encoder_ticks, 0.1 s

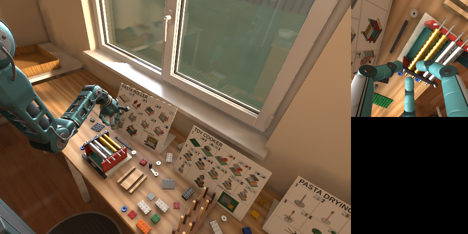R joints -28 5 96 -18 -64 -151, 440 155 201, 0 0 -100, -100 -3 0, 30, tips 0 -23 152, 20 11 152, -20 12 152. Torso joints 832. Base. Camera 33 -530 918, 63 44 -64, 63 -77 10
1731,2102,3135,1838,1316,330,30,0,-23,152,20,11,152,-20,12,152,832,0,0,2048

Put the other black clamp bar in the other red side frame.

1732,2106,3128,1839,1317,330,30,0,-23,152,20,12,152,-20,12,152,832,4,0,2048
